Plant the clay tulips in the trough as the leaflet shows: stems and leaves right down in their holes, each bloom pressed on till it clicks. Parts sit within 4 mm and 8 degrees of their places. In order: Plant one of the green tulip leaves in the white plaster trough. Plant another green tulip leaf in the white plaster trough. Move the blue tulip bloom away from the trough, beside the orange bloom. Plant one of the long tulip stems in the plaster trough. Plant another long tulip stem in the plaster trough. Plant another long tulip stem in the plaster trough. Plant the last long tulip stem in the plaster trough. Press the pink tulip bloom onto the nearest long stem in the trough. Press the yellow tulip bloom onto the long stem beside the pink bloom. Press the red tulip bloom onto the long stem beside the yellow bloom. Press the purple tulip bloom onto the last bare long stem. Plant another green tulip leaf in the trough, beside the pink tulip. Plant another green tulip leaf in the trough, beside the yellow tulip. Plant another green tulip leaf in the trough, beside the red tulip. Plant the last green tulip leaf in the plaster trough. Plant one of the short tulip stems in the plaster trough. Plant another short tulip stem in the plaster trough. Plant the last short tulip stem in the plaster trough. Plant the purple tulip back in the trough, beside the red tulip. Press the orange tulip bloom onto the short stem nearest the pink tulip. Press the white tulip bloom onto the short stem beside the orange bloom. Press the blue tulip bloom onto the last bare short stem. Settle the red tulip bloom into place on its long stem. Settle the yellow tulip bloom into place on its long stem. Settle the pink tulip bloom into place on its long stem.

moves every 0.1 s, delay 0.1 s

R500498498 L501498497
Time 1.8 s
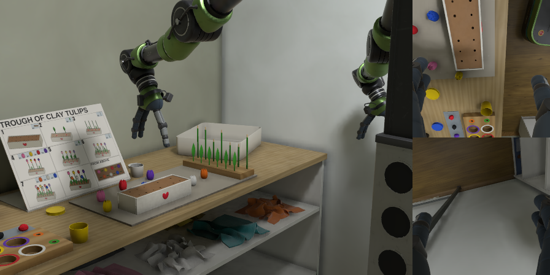C514 R658618728500600500434500575126t500425646i512574647m488574647e638530661 L462596641500600500566500425126t500575645i512426647m488426647e498509588

R493500499503500500500 L504500500502502501500
R483503501507501500500 L507502506504505502500
R468507502512502500500 L513506512507509503500
R456509504516503501500 L517506517510513504500
R446509502519503502500 L522507519512516505500
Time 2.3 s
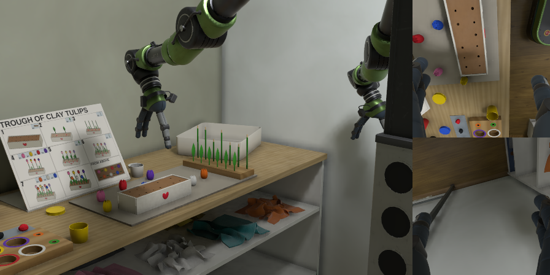C514 R651620729500600509435493576126t500425646i512574647m488574647e635534656 L464597644498600505560505420126t500575645i512426647m488426647e501513587

R441506499521504503500 L524507521513517505500
R439501493522504505500 L524508523514518506500
R440496488522504507500 L523508525514518506500
R441491482521504508500 L523509525514518506500
R443486477520504509500 L522509525514518506500
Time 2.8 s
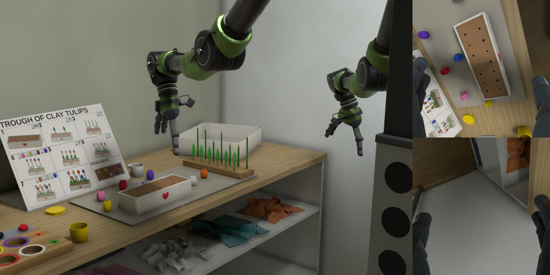C514 R623621728495591542442463573126t500425646i512574647m488574647e625550632 L475601657494596528534528410126t500575645i512426647m488426647e513528582

R445481471519505511500 L522509524514517505500
R449477467518505512500 L521509524513517505500
R452472464516504513500 L518508520511514505500
R456468464515503514500 L514506516509512504500
R457464470515500514500 L510503510506508503500
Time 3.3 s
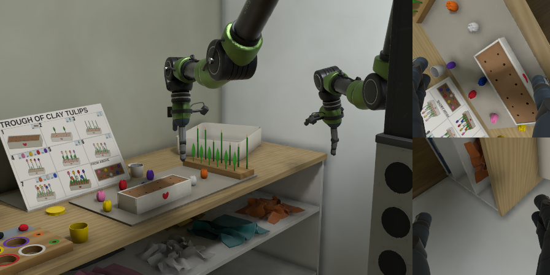C514 R601610715485575565456436563126t500425646i512574647m488574647e626557607 L484605667496589545510546412126t500575645i512426647m488426647e520533580

R457460480515497513500 L505501504504504501500
R456456488515494512500
R456454491515492511500
R458453489515492512500
R460452486514492512500 L500499499
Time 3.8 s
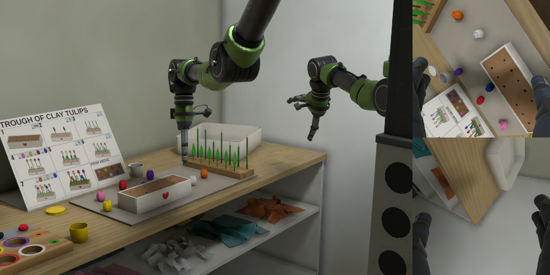C514 R581591709468555577465417544126t500425646i512574647m488574647e629558595 L485606669497587549506549413126t500575645i512426647m488426647e521534579

R462451484514492513500
R464451482513492513500
R466450479513492513500
R467450477512493513500
R470450475511493513500
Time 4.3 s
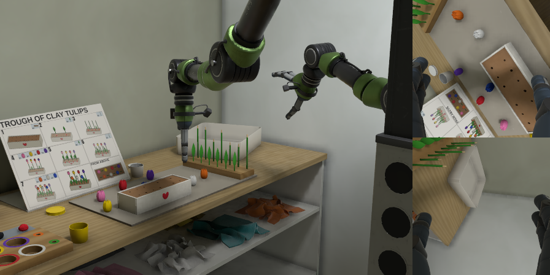C514 R565569701451531581478405523126t500425646i512574647m488574647e632558589 L485606669497587549506549413126t500575645i512426647m488426647e521533579

R473451475510493513500
R478457477509493511500
R484466481507494509500
R490478486505496506500
R495488493
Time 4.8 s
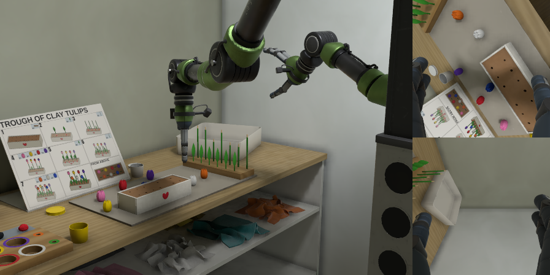C514 R556553693441514580491401511126t500425646i512574647m488574647e635558586 L485606669497587549506549413126t500575645i512426647m488426647e520533579

hold
hold
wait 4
R501499498 L500499498
R501498497 L500499497
hold
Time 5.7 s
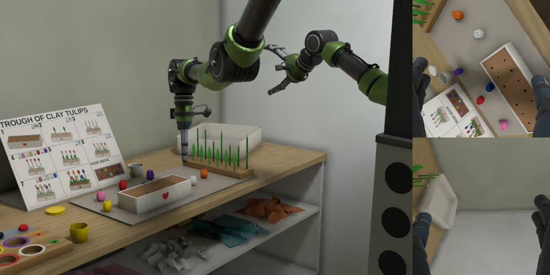C514 R555551692440512579492401509126t500425646i512574647m488574647e636558585 L485606669497587549506549413126t500575645i512426647m488426647e520533579

L501499498
hold
hold
L500488499
L500478499
L500471499
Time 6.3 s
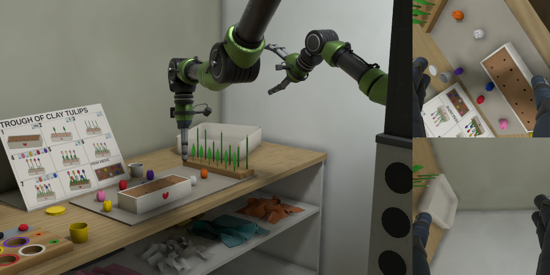C514 R555551692440512579492401509126t500425646i512574647m488574647e636558585 L485602669497587549506549413126t500575645i512426647m488426647e521534578

L501474498
L501482498
hold
L500496499
hold
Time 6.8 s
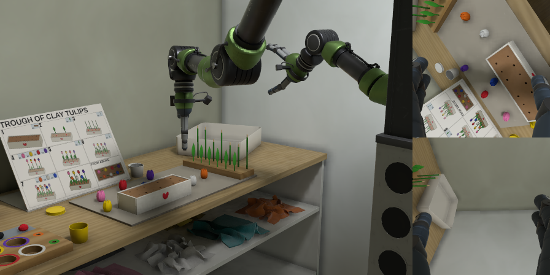C514 R555551692440512579492401509126t500425646i512574647m488574647e636558585 L485596668497587549506549413126t500575645i512426647m488426647e521535578

hold
hold
B501498500
B504493500
B509486500
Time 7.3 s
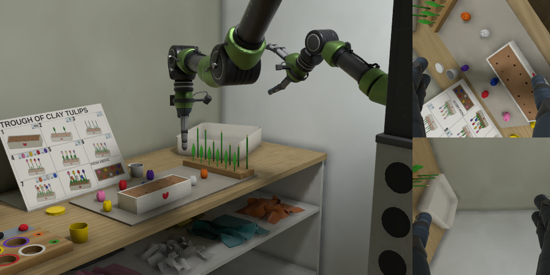C514 R555550692440512579492401509126t500425646i512574647m488574647e636558585 L485595669497587549506549413126t500575645i512426647m488426647e521535578

B513478500
B517471500
B522464500
B526458500
B528453501
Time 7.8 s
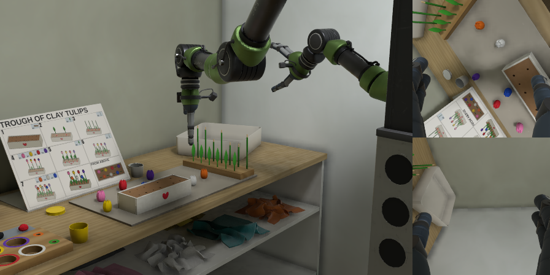C514 R560551709440512579492401509126t500425646i512574647m488574647e641558600 L490595686497587549506549413126t500575645i512426647m488426647e526535593

B530449501
B532446500
B534443500
B535441500
B536440500
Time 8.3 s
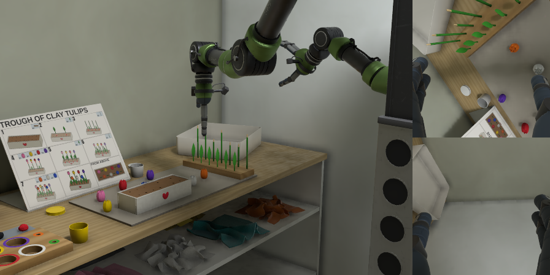C514 R571550741440512579492401509126t500425646i512574647m488574647e651558632 L501595718497587549506549413126t500575645i512426647m488426647e536535624

R501500500 B535441500
B534443500
B533445500
B531448501
B529453501
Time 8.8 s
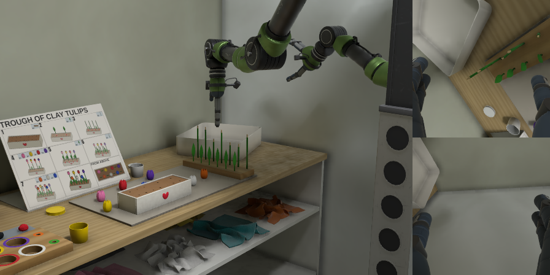C514 R583551777440512579492401509126t500425646i512574647m488574647e663558667 L512596754496587548506549413126t500575645i512426647m488426647e548535659

B526458500
B522463500
B518470500
B514477500
B509484500
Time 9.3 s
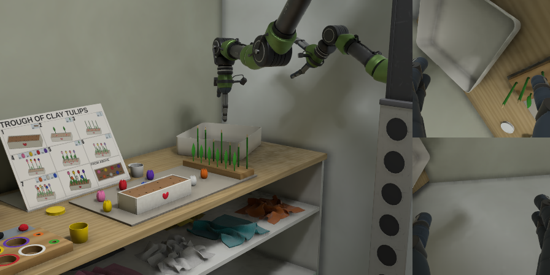C514 R590551800440512579493401510126t500425646i512574647m488574647e671558692 L519596777496588548507548413126t500575645i512426647m488426647e555535684

B505491500
hold
hold
hold
hold
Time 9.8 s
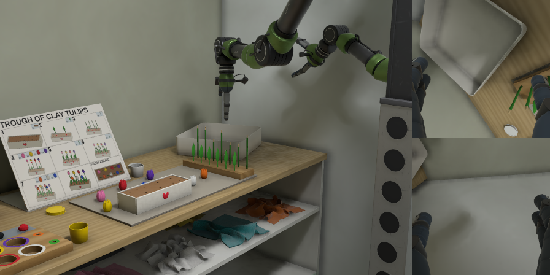C514 R590550803440512579492401509126t500425646i512574647m488574647e672558697 L520595779496587549507549413126t500575645i512426647m488426647e557535689

hold
Lt500495500i500503500m500503500
Lt500489502i500509502m500509502
Lt500471506i500516504m500522505
Lt500464505i500517504m500523505
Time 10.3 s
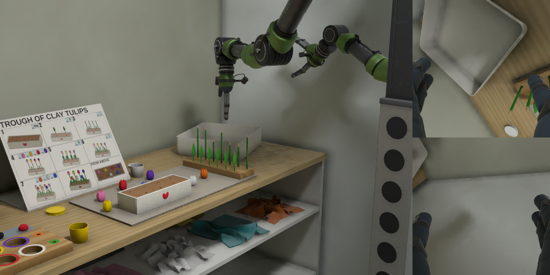C514 R591551804440512579492401509126t500425646i512574647m488574647e672558697 L520596780496587548507549413113t500564648i512433648m488434648e557535689

Lt500464502i500515502m500520503
Lt500464497i500510500m500514500
Lt500465492i500508499m500510499
Lt500467489i500508499m500509499
Lt500471487i500508499m500508498
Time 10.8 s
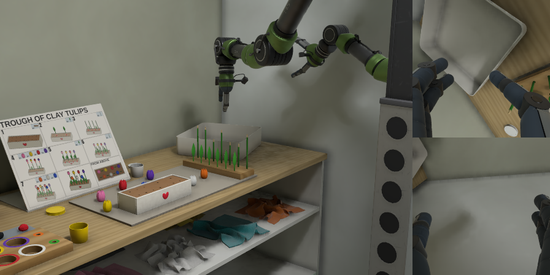C514 R591551803440512579492401509126t500425646i512574647m488574647e672558697 L520596780496587549507549413043t500514647i512450650m488457651e557535689

Lt500482490i500508498m500508497
Li500507498m500507497
Li500506498m500505498
hold
Lm500502499
L501501492
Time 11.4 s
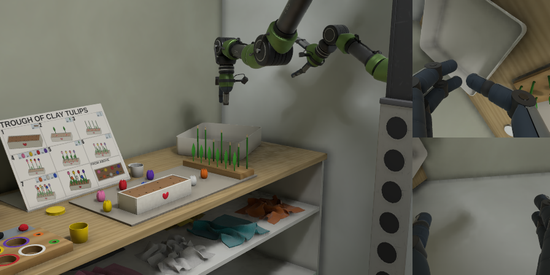C514 R591551803440512579492401509126t500425646i512574647m488574647e672558697 L520595780496587549507549413009t500491635i512462647m488468647e557535689

L503505481500499500500
L506511466500498500500
L509517451500497500500
L510521442500496500500
L511522437500496500500
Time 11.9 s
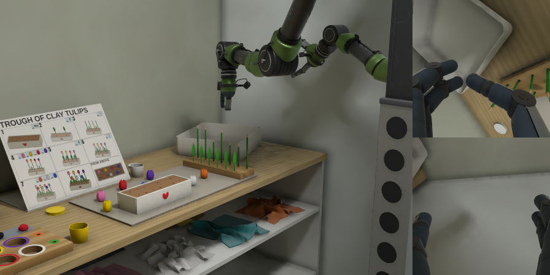C514 R591551803440512579492401509126t500425646i512574647m488574647e672558697 L523601765495587548509549413008t500491635i512462647m488469647e562545675

L511523436500496500500
L511523436500496500500
L511525437500495500500
L511527438500495500500
L511530440500495500500
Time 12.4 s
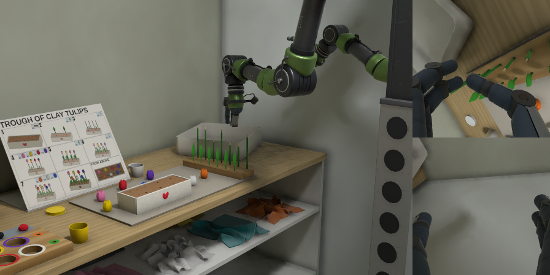C514 R591551803440512579492401509126t500425646i512574647m488574647e672558697 L527612738492587548515549414008t500491635i512462647m488469647e572556651

L510532443
L509531450499497500500
L507526461
L505518475500498500500
L503510487
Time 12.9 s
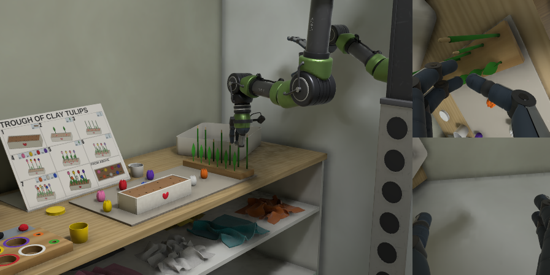C514 R591551803440512579492401509126t500425646i512574647m488574647e672558697 L530624718490587547519549415008t500491635i512462647m488469647e581558635

hold
hold
hold
L501506501497500502500
L502513502495500503500
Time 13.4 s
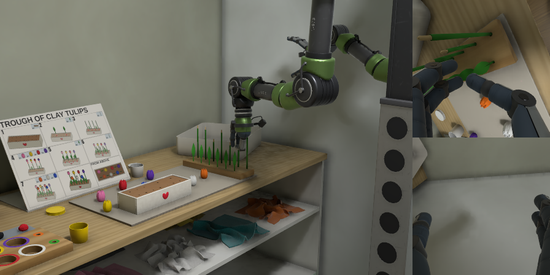C514 R590551803440512579492401509126t500425646i512574647m488574647e672558697 L531625717489587547519549415008t500491635i512462647m488469647e581558634

L502519502495500503500
L501521501
L501521499
L500519499
L500512499
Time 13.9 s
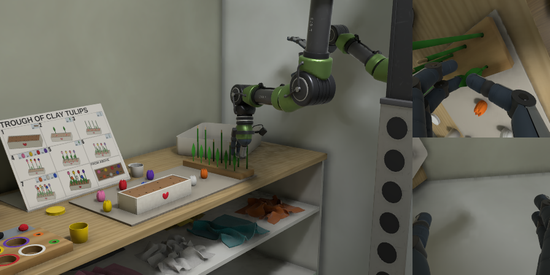C514 R590551803440512579492401509126t500425646i512574647m488574647e672558697 L531634717487589543518545412008t500491635i512462647m488469647e580558637

L500506499
hold
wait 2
Li500502500m500510500
Lm500514500
Lm500514500
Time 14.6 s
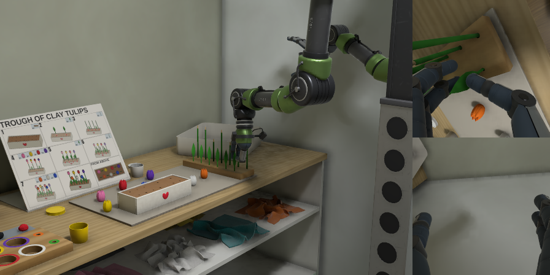C514 R590551803440512579492401509126t500425646i512574647m488574647e672558697 L531636717487589543518545412006t500491635i512463647m488473647e579558637

Lm500515499
Lm500515498
Lt500499499m500516497
Lt500497498m500516496
Lt500495497
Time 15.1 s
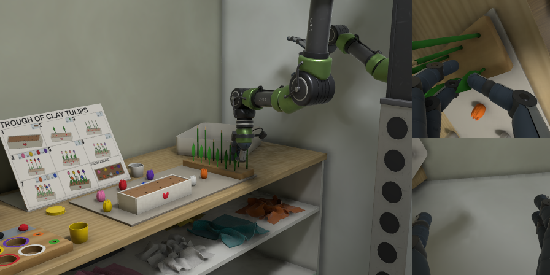C514 R591551803440512579492401509126t500425646i512574647m488574647e672558697 L531636717487589543518545412003t500493636i512464647m488482648e579558637

Lt500493496
Lt500491495
hold
hold
hold
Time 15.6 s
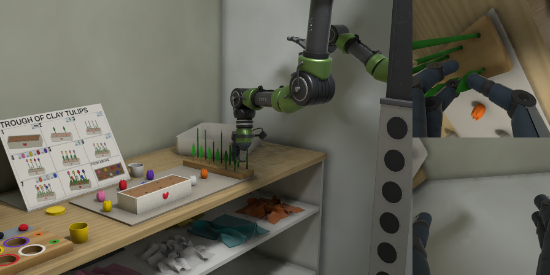C514 R590551803440512579492401509126t500425646i512574647m488574647e672558697 L531636717487589543518545413001t500491636i512464647m488482649e579558637

L500498498501500499500t500500499
L500494498502500498500
L500486498
L500477499t500498497
L499467498t500495496
